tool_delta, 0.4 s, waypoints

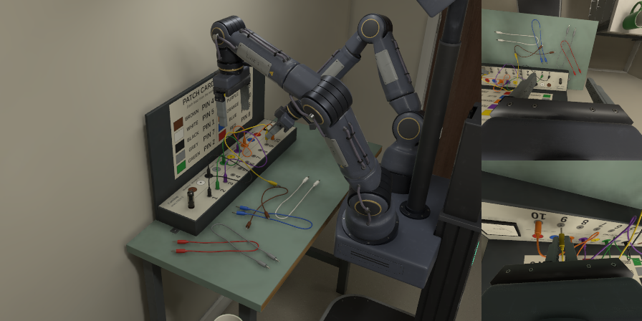R 106 1004 1772, -63 77 12, -19 0 -98, 10. L -17 677 1308, 6 100 -3, -52 1 -85, 100. Base. Camera 1110, 0 53 85, 100 0 0

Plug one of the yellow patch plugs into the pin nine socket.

R502500503500500500490 B500500500
